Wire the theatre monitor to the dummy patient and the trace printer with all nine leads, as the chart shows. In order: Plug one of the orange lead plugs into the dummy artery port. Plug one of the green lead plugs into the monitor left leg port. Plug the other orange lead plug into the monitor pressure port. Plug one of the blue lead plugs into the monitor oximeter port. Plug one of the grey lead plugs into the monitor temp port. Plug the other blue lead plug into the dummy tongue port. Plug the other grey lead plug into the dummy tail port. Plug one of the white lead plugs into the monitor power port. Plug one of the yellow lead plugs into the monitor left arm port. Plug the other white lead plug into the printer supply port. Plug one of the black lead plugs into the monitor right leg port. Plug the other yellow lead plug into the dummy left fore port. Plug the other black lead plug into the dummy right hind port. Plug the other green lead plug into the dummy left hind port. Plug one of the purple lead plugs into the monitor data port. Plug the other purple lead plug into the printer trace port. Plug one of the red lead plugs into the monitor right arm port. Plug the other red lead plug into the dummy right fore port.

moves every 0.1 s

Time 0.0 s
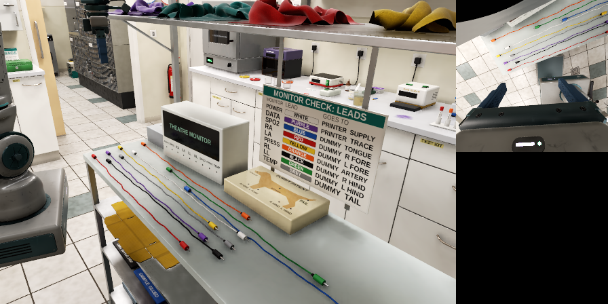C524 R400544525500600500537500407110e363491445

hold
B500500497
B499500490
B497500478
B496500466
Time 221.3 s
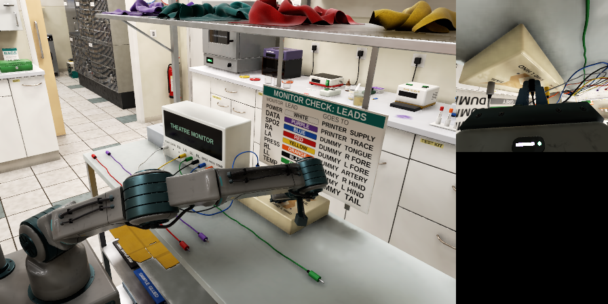C524 R538631458487570571402500482012e463587387

hold
hold
R500499501501500499510
hold
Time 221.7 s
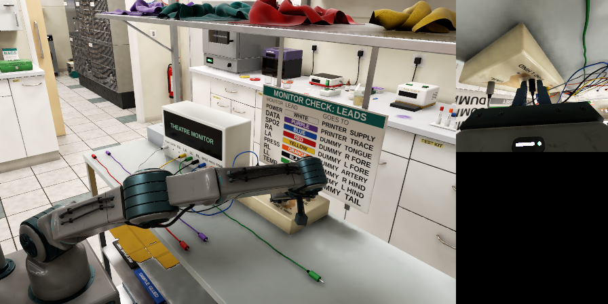C524 R538631458487570571402500482022e463587388

R500499500500500500500
hold
R501495495
R502487487
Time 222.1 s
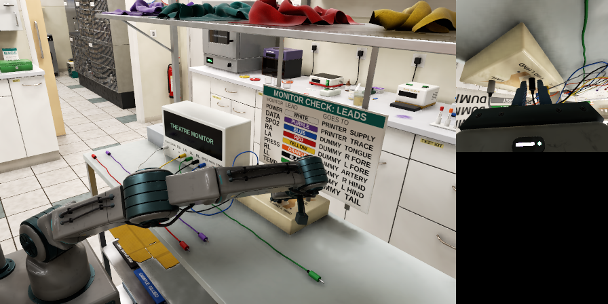C524 R538629457487570570402500482022e463587388

R504482482496499499500
R504485484490497498500
R504490488484495496500
R504495488481494495500
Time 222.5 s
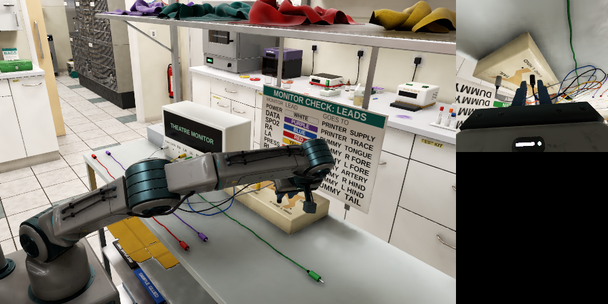C524 R540624450487580558403501477022e463584392

R504499486481494495500
R505503483481494495500
R505505479481494495497
R505506475481494494500
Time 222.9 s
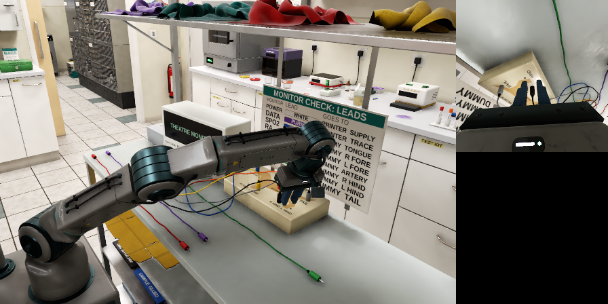C524 R542625443489593534405500469019e464581401

R505507470482494493500e497493504
R506509463482494493500
R507511455482494493500
R507512449482494493500
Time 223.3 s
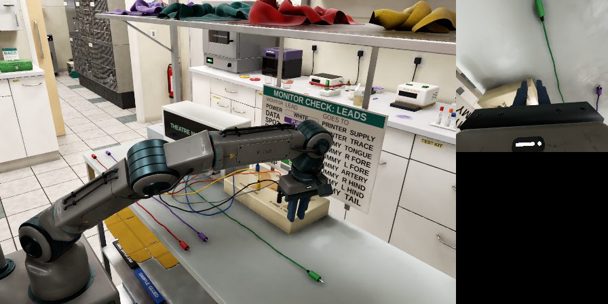C524 R545629427496599509408500461019e462578402

R507511446482494492500
R507510447482494491500e488489489
R506508453482494491500e487488490
R506507462483494491500
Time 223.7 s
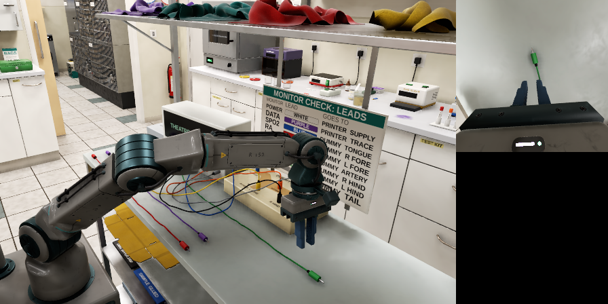C524 R547633409507599488411500454019e457574398

R505505471483494491500
R504503478483494490500
R503502484485495491500
R502501491490496493500
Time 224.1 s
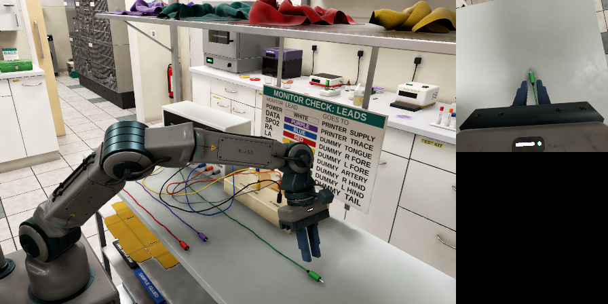C524 R549634399522591466416500446019e451568399

R501501497493498496500
R501501497495498497500
R502500498495498496500
R501500497495498496500
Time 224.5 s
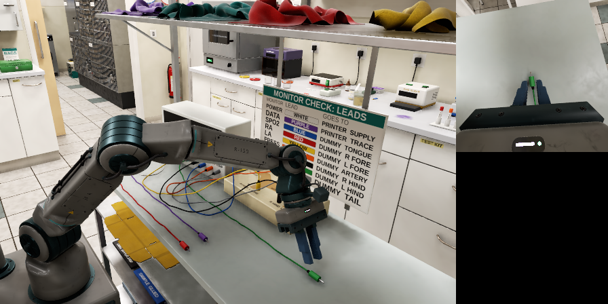C524 R549634397528587460417500444019e449565400

R501501497492497495500
R502503497488496492500
R503505497486495490500e493492509
R503508498487495490500
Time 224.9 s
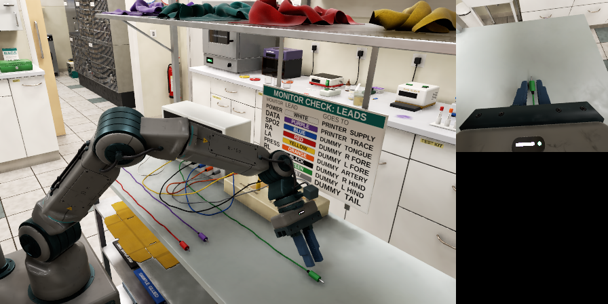C524 R550636396540576449421500439019e447562403

R503509498491496493500
R501505500495498496500
hold
R500500500
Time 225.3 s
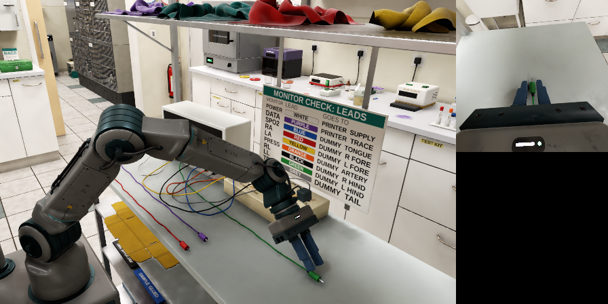C524 R551638396545571445423500437019e447562405

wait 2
R500502500
R500505500
R500506500501501500500
R501506500
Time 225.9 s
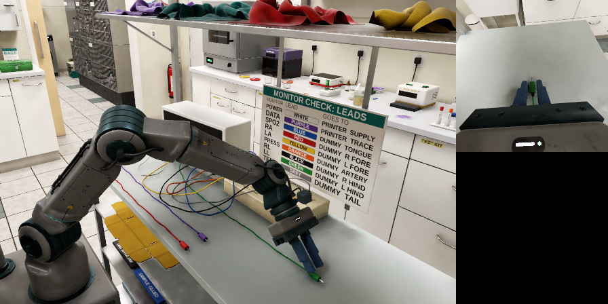C524 R551640396544571445422500437019e447562405

R501506499
R500506500
R499506500
R499506500
